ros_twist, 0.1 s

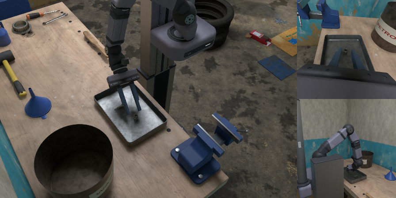R 210 -369 55, 79 -16 -59, -20 -98 -1, 39. Camera 797 -747 956, -51 40 -76, 59 81 3

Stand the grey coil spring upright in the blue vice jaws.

twist: {linear: {x: 0.054, y: 0.005, z: -0.065}, angular: {x: 0.00, y: 0.00, z: 0.00}}
gripper: {position: 0.040}
